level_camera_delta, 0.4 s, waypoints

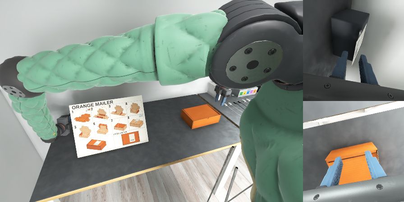R 516 558 921, 0 100 1, 33 1 -94, 48. L -538 621 780, 9 25 96, 2 -97 25, 25. Base. Camera 700, 0 51 86, 100 -1 0

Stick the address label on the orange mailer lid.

R500501501 L503501527500500500499 B500500500
